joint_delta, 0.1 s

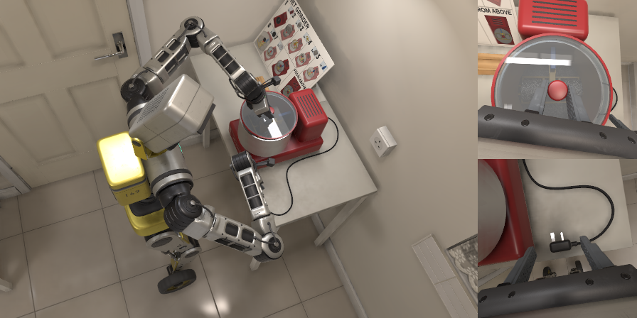R joints 57 36 -74 130 -135 101 84, 374 -101 97, 37 0 -93, -1 -100 0, 76. L joints 104 33 -90 111 -105 80 68, 481 66 261, 49 -11 -86, -22 -97 0, 31. Torso joints 470. Base. Camera -37 -620 1491, 24 39 -89, 92 -39 7

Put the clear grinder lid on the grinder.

L494507496511488494506470 B500500500
